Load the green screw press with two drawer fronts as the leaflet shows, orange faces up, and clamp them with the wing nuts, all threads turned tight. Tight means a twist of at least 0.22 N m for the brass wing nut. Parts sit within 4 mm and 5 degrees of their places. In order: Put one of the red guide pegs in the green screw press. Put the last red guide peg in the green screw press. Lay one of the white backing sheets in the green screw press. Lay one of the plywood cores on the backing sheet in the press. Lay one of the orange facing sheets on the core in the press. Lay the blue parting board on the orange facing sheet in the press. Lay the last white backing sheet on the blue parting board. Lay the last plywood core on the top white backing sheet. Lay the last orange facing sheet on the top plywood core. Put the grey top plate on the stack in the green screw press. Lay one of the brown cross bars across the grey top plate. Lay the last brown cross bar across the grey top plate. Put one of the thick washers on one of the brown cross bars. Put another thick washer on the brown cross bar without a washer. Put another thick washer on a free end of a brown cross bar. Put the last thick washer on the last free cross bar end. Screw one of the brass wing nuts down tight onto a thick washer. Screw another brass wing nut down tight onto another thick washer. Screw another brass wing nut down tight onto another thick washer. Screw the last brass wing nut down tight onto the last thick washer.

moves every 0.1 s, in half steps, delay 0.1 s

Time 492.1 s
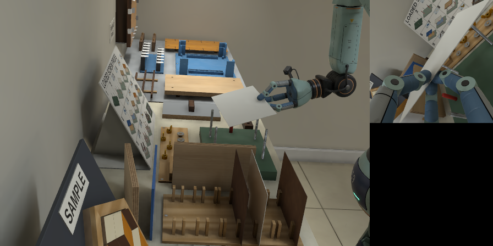C523 R566623582403523492523597504000t500492646i505504646m495503646e621522586

R511512518498516498500
hold
R498500498500500500500
hold
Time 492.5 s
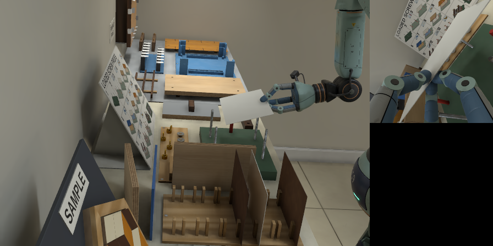C523 R567624584403524498524597501000t500492646i505504646m495503646e622523587

hold
hold
R489518498501500492500
R479538497501498484500
R477550496501498482500
